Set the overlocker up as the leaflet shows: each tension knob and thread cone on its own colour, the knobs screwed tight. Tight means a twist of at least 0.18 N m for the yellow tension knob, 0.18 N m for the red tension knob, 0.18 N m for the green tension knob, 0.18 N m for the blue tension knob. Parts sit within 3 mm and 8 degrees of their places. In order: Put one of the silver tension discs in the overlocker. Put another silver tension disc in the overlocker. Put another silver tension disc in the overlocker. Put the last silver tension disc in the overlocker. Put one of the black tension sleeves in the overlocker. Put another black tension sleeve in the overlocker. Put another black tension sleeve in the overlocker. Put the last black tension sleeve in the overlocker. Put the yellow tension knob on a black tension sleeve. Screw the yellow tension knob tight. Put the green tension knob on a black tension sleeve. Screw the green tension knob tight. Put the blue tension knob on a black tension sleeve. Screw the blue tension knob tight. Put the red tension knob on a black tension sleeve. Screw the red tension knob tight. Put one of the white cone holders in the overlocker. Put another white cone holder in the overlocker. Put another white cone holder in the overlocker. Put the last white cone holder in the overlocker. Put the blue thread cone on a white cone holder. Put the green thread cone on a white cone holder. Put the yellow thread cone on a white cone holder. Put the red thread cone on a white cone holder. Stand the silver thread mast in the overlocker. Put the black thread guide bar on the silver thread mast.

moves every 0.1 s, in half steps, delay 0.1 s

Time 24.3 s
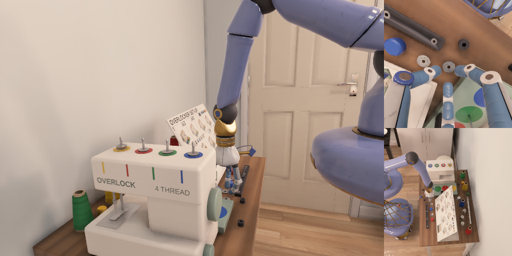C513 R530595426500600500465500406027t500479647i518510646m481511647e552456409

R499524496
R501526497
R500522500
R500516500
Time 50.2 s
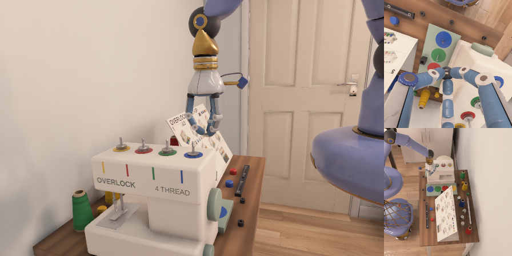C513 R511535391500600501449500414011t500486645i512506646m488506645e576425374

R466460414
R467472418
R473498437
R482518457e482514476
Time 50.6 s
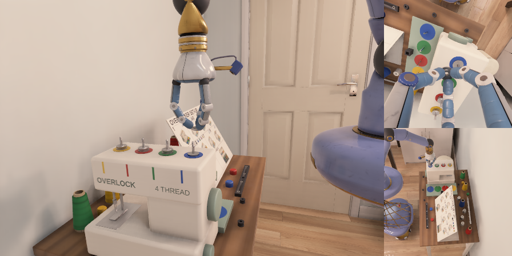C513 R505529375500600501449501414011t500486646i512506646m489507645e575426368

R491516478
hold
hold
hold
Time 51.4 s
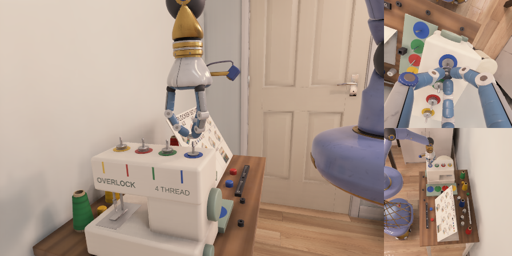C513 R503532371502600501450502414011t500486646i512506646m489507645e572428366

R497508499
R501508502
R503510501
R500510500
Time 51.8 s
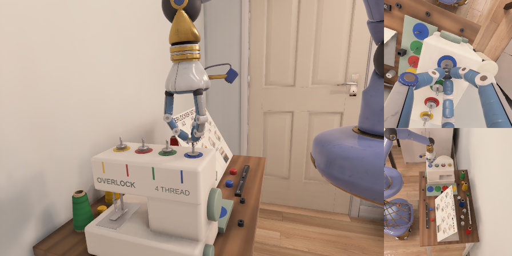C513 R503534371503600501450502414011t500486646i512506646m489507645e571429365

R500510500
R500510500
R500510500
R500508500
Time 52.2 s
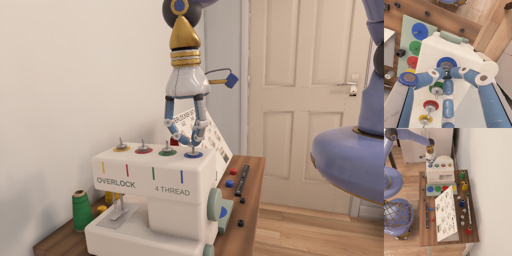C513 R503536371503600501450502414011t500486646i512506646m489507645e570430365

R500508500
R500510500
R500510500
R500510500
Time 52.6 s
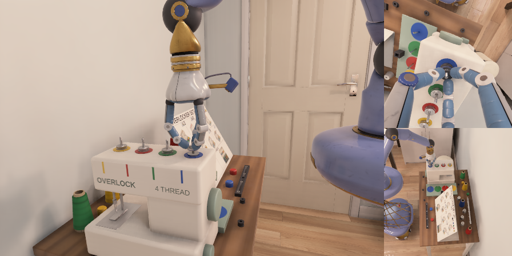C513 R503539371503600501450502414011t500486646i512506646m489507645e569430365

R500510500
R500508500
R500508500
hold
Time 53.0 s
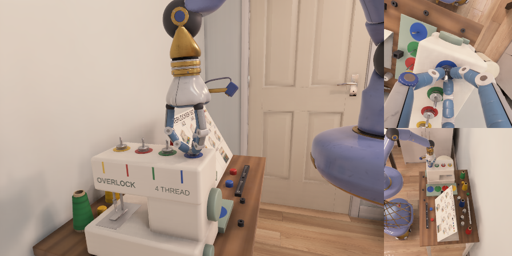C513 R503540371503600501450502414011t500486646i512506645m489507645e568431365

hold
Rt500504498i494498497m505497498
R500502500t500499500i499500499m500499500
R500500500t500495501i504504501m495502502
R500498500t500493501i506505501m493504501
R500492500t500493501i506504501m493504501
R501484502t500495501
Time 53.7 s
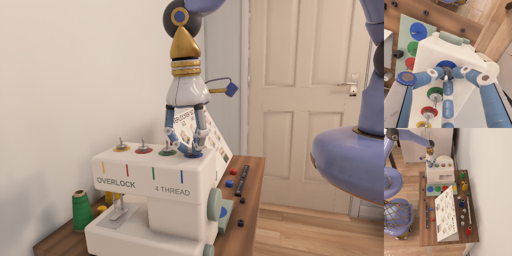C513 R503540371503600501450502414022t500480646i516509646m484509646e568431365

R508464506500494500500t500499500
R521450514500484500500
R546452531498472501500
R571468549498462501500
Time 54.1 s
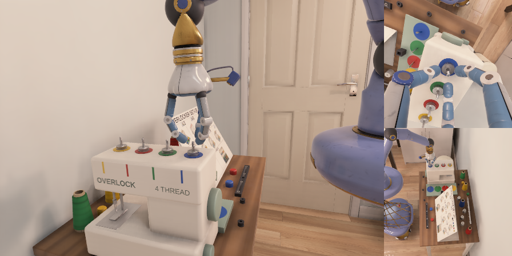C513 R506532373502600501457502410027t500478646i518511646m481511646e576425369

R582494559500458500500
R584520559500456500500
R576548553500456500500
R565570546500456500500
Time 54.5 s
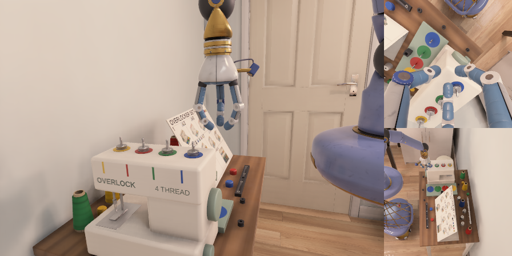C513 R524533385501600500488500401027t500478646i518511646m481511646e587419376

R548586533500460500500
R533598523500466500500e447526511
R520604515500480500500e428538511
R511606509e419548516
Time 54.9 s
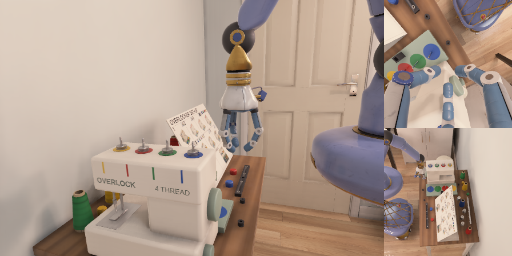C513 R533550392500600500514500401027t500478646i518511646m481511646e580422379

R506608504e417558523
R503610501e418568527
R500606500e423574529
R499602498e431578529
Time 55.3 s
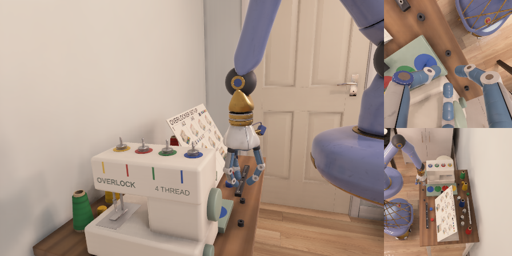C513 R535577393501600500517500401027t500478646i518511646m481511646e558439385

R497586499e445570526
R498564501e463554521
R500534500499500503500e480530511
Re495510504
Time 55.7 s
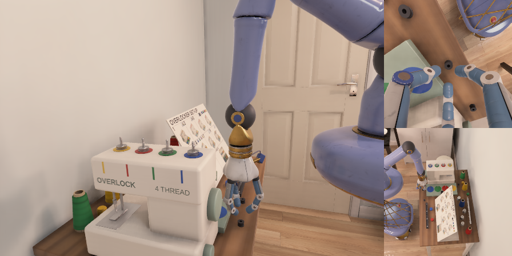C513 R535594393501600500517500401027t500478646i518511646m481511646e549451389

hold
hold
hold
hold
R499510498
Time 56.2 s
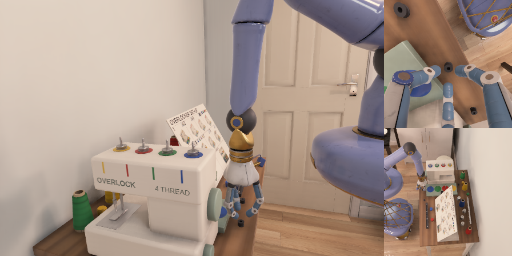C513 R535594393500600500517500401027t500478646i518511646m481511646e549451389

R501520496
R501526496
R501526497
R502522499
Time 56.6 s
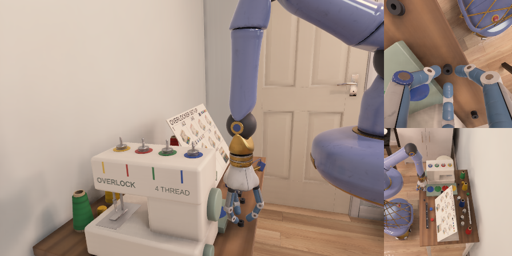C513 R535599392500600500517500401027t500478646i518511646m481511646e546456390

R500516500
R500510500
hold
hold
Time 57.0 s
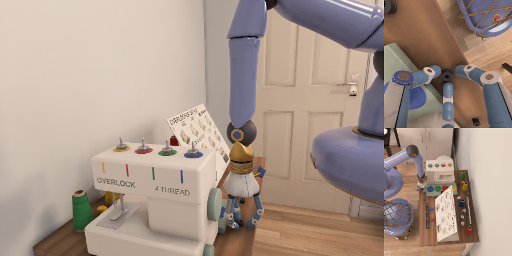C513 R535602392500600500517500401027t500478646i518511646m481511646e545458391

Rt500502500i498499500m502499500
Rt500504500i496498500m504498500
Rt500504500
Rt500504500i496498500m504498500
Rt500504500i496498500m504498500
Rt500504500i496498500m504498500
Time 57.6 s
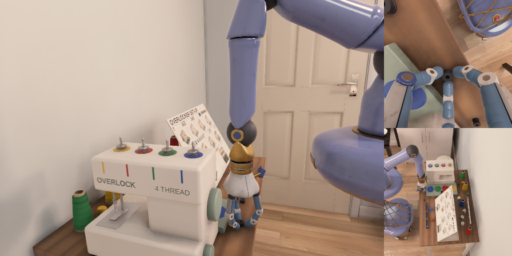C513 R535602392500600500517500401017t500483646i514508646m485509646e545458391

Rt500504500i496497500m504497500
Rt500502499i497498498m503498498
Rt500506497i492495495m508495495
Rt500510494i487492491m513492491
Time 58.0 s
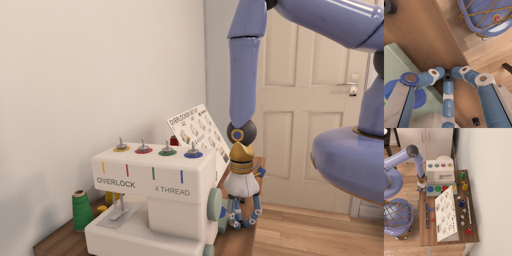C513 R535602392500600500517500401013t500485647i512507646m487508646e545458391

Rm512493493
Rt500510495
Ri489493494
hold
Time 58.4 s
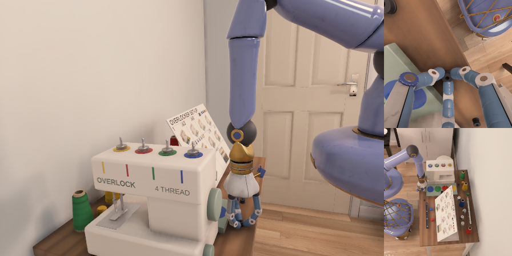C513 R535602392500600500517500401012t500485646i511507645m488507645e545458391

hold
R500492500
R500482500
R500464500
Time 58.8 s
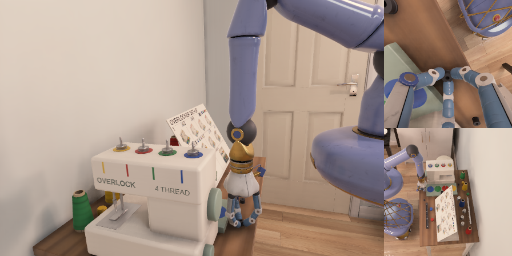C513 R535601392500600500517500401012t500485646i511507646m488507645e545457391

R500444500
R500420500
R500404500
R502398499m510492494
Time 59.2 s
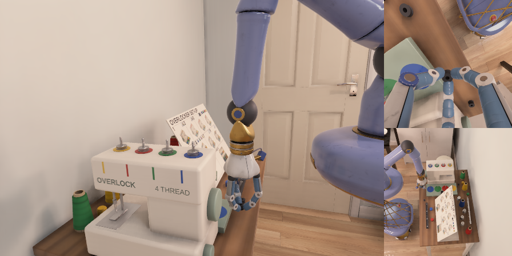C513 R535583392499600500517500401012t500485646i511507646m488507645e556442386

R502396499
R498394501
R496394499
R486396496
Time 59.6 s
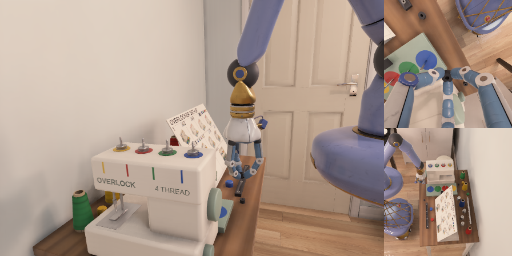C513 R535563392499600500517500401012t500485646i511507646m488507645e568430382

R473400496
R456406493
R440416490
R422432487
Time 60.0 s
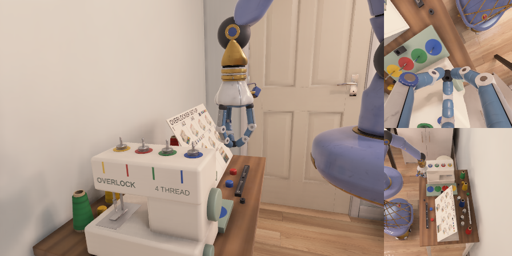C513 R526540391499600500517500401012t500485646i511507646m488507645e583421378

R409448485t500511495i490492494e465516484
R400466484
R398480483
R394488484
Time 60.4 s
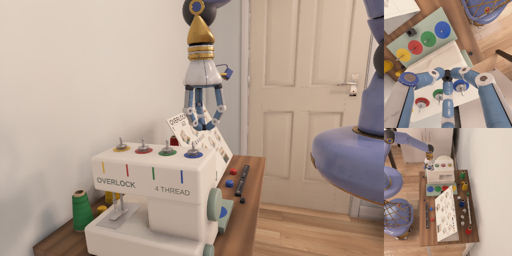C513 R505531387501600500517500401012t500485646i512506646m488507645e573426375

R396494483501500502500
R398498483
R402500484
R417506485
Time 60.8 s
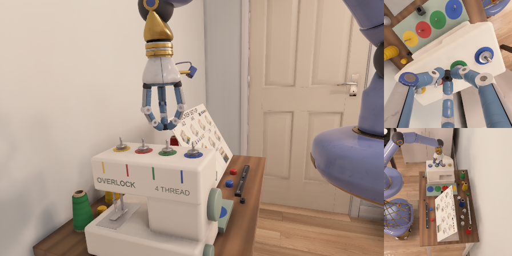C513 R485530384501600500517500401012t500485646i512506646m488507645e562435374

R437510489
R467508496
R489504499
hold
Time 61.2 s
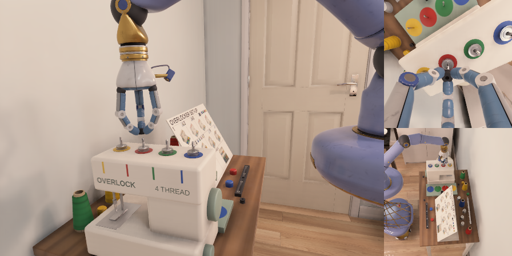C513 R474532382500600500517500401012t500485646i512506646m488507645e552446375

hold
R500500500503500501500
R502504499506500500500
R503506497508500498500
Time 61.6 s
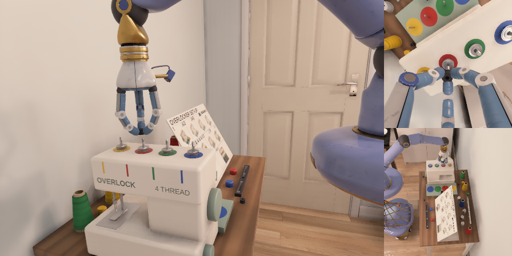C513 R474532382500600501517501401012t500485646i512506646m488507645e552445374

R502508499
R500510500
R500510500
R500510500
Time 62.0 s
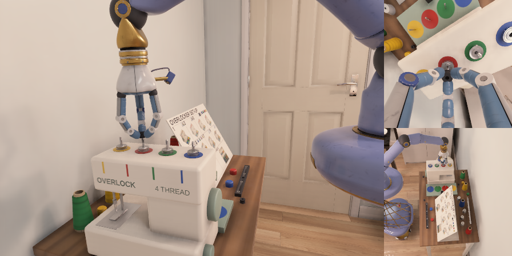C513 R475534382501600504517504401012t500485646i512506646m488507645e552446373

R502510499
R502510499
R500508500
R500510500
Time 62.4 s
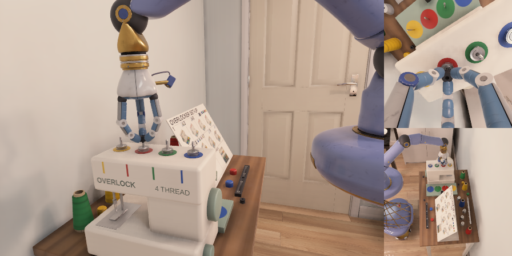C513 R475536382501600504517504401012t500485646i512506646m488507645e551447373

R500510500t500512494i491491494m509493495
R500510500
R500510500
R500508500
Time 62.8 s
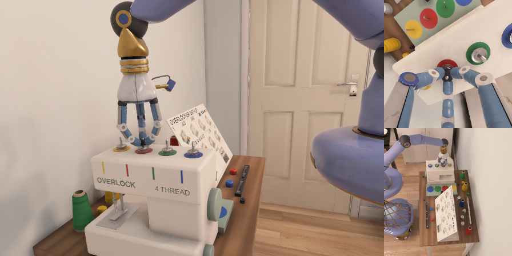C513 R475539382501600504517504401012t500485646i512506646m488507646e551448373

R500508500
R500506500e499504492
hold
R500502500
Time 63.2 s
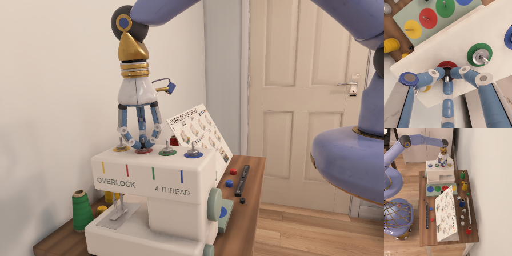C513 R475540382501600504517504401012t500485646i512506646m488507646e550449372

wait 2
R500500500t500506497i495496497m505496497
Rt500501500i500500501m501500500
R500498500t500499500i501500500m499500500
R500496500t500499500i501501500m498501500
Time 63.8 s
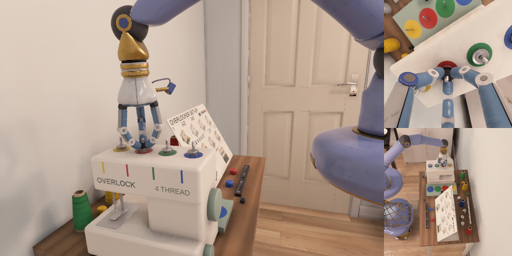C513 R475540382501600504517504401014t500484647i513507646m488507646e550448372

R500492500t500498499i502501499
R500482500t500498500m498501500
R505464503500504500500t500496500i504503500m496502500
R513446506500510500500i504503501
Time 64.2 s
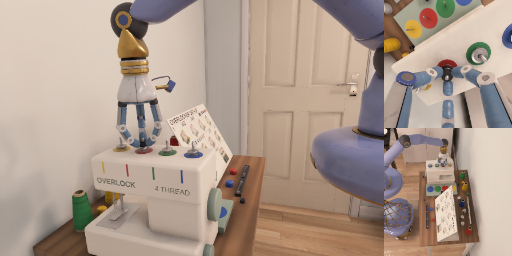C513 R475537382501600504516504401019t500481646i515508646m485508646e552447372

R533444519500516500500m497502501
R557454534498522501500
R576486545498526501500i501501500
R581522547499526498500m499501500
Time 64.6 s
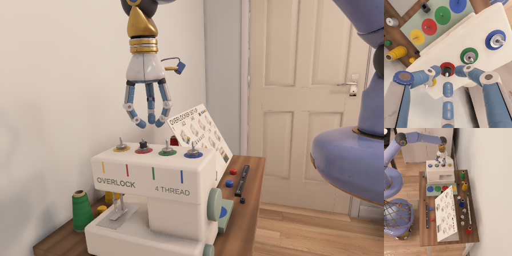C513 R484527387500600503503503400026t500479647i518510646m482510647e561436374

R581546547499526498500
R578558546499526498500
R576562545499526498500
R571566542500526500500e505494509
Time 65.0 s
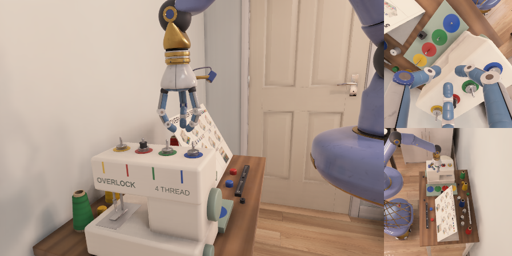C513 R501537397501600502483502402027t500479647i519511646m481511647e567431377

R570570540498526501500e499500509
R569570538498524501500e493504517
R566570540500524500500
R565574540500526500500
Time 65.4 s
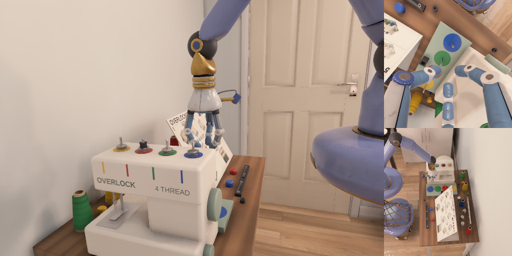C513 R517553406501600501464501407027t500479647i519511646m481511647e566431381

R564576536500526500500
R562576536500526500500
R560578535501526502500
R557582534501526502500
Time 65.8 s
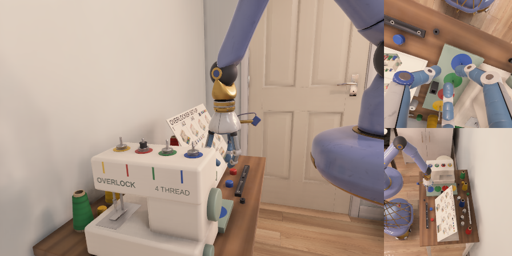C513 R531570415501600501446501416027t500479647i519511646m481511647e561437391

R549584528500524500500
R539584523498524501500
R526572517499518503500
R516556510501512502500
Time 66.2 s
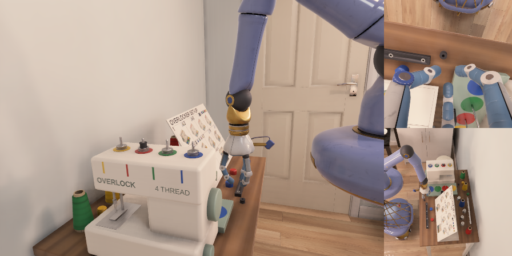C513 R541588420501600500432500427027t500479647i519511646m481511647e556448406

R507532502
hold
hold
hold
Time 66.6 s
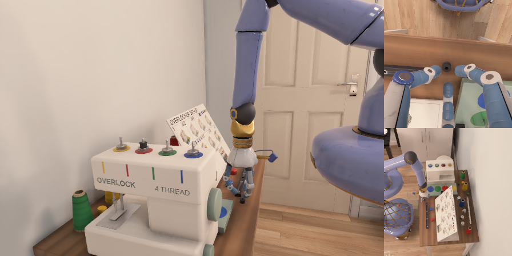C513 R542594421500600500429500429027t500479647i519511646m481511647e554452409

R501510502
R501520502
R499524503
R500526500
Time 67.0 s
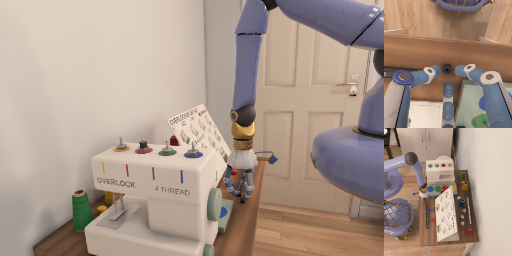C513 R542597421500600500429500429027t500479647i519511646m481511647e553455411

R500522500
R500516500
R500508500
hold
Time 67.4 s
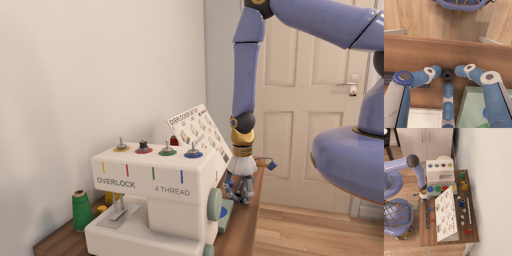C513 R542602421500600500429500429027t500479647i519511646m481511647e552458413

hold
Rt500503500i498499500m502498500
Rt500505500i496498500m504497500
Rt500505500
Rt500505500i496498500m504498500
